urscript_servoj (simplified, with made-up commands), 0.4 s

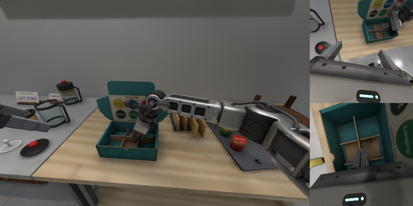R joints 82 15 -86 80 -88 64 -20, 494 69 46, 6 47 -88, 99 -14 -1, 1. L joints 24 77 13 130 -84 88 13, 380 294 237, 56 -32 -77, -50 -86 0, 110. Torso joints 318. Base. Camera 130 -5 417, 87 -5 -49, -5 -100 0
right: servoj([1.4321, 0.2611, -1.5063, 1.3902, -1.5399, 1.1120, -0.3471])
right: rq_move(252)
left: servoj([0.4206, 1.3389, 0.2314, 2.2645, -1.4707, 1.5343, 0.2256])
left: rq_move(0)
set_torso([0.318])
set_base([0.000, 0.000, 0.0000])

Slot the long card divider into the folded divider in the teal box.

right: servoj([1.4146, 0.2589, -1.5156, 1.3829, -1.5505, 1.0954, -0.3544])
right: rq_move(222)
left: servoj([0.4231, 1.3407, 0.2270, 2.2627, -1.4702, 1.5321, 0.2248])
